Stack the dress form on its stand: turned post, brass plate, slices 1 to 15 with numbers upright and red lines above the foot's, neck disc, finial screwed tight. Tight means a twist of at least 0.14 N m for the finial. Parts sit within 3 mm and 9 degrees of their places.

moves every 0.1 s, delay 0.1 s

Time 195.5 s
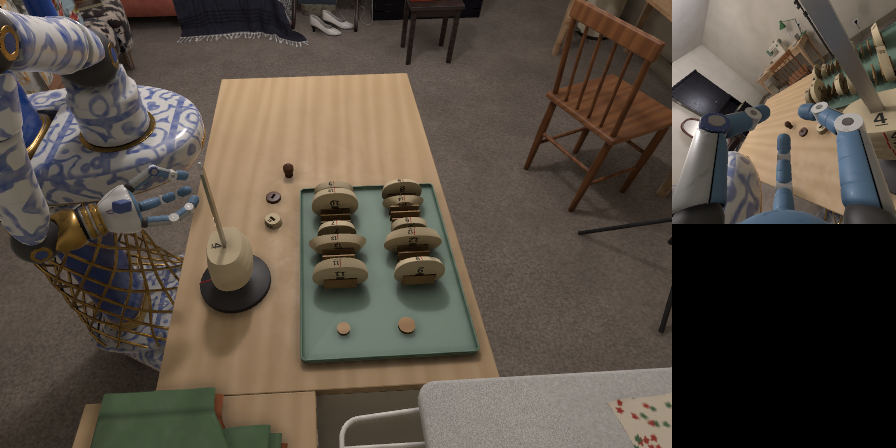C549 R427644404577511563513594469038t500473646i524513647m476514647e392557386

R511467532484469495500
R512470531484469494500
R513473529484469493500
R514477527485469492500
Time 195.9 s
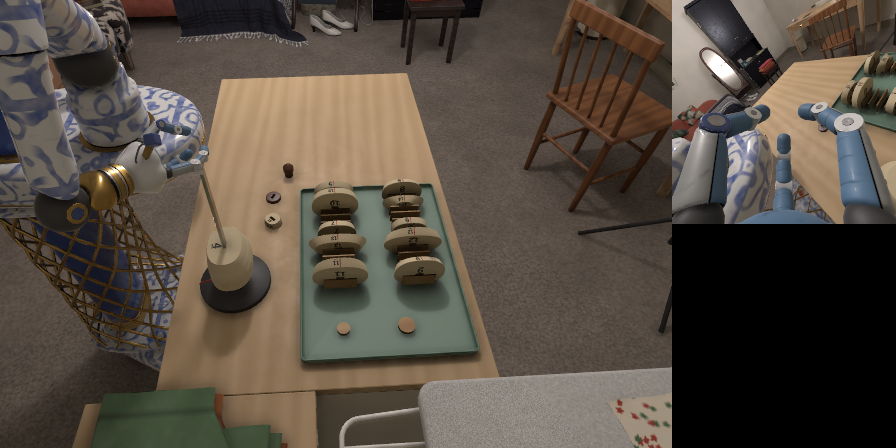C549 R431630419538528588540581457038t500473646i524513647m476514647e399542404

R515480526486470492500
R516483524486470491500
R518487522487470490500
R519490521488470490500
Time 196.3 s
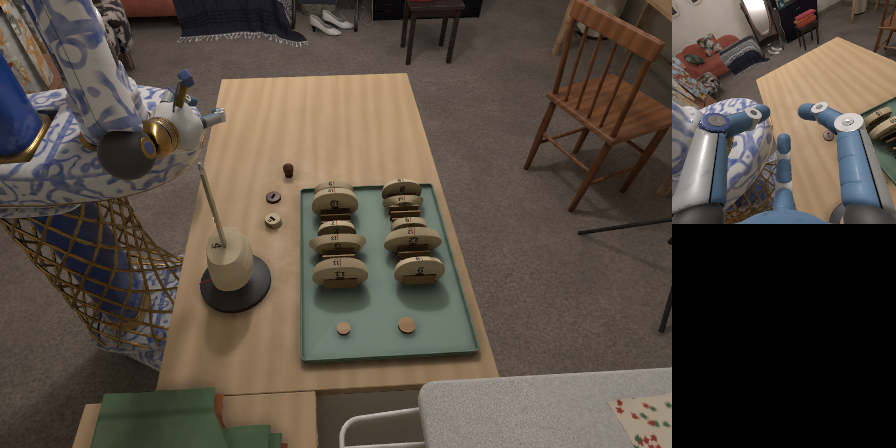C549 R437623430501545589568565467038t500473646i524513647m476514647e403535418

R520494520488470489500
R521497519489470488500
R522500516490471488500
R523504514490471488500
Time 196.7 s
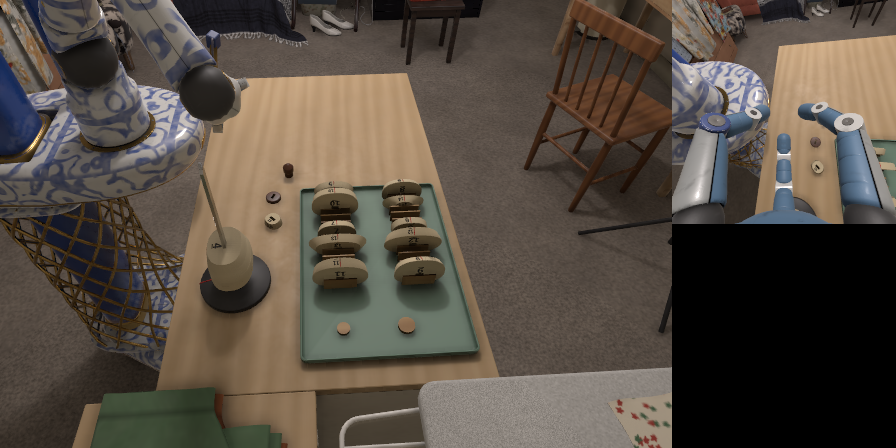C549 R444622437475560576586550489038t500473646i524513647m476514647e408534425

R524507513490470487500
R525510512490470487500
R526513511491470487500
R527516509492470487500
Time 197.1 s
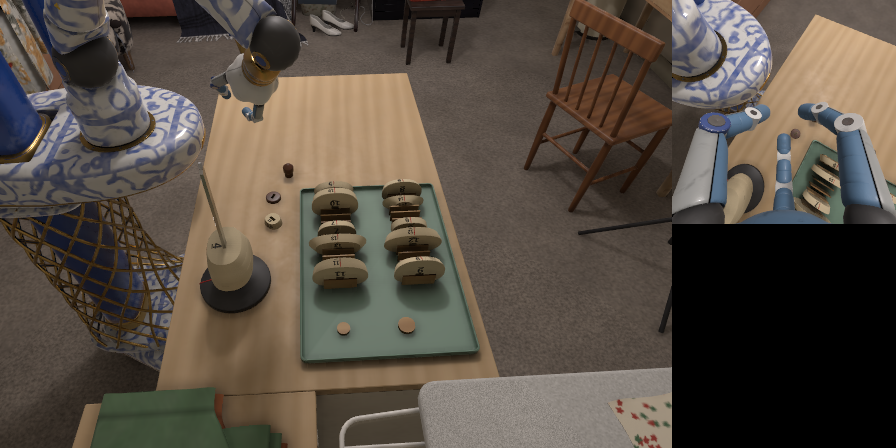C549 R455627442457577547590532530038t500473646i524513647m476514647e415536430

R528519508492470487500
R528522506492470487500
R529524505493469486500
R529526503493469486500
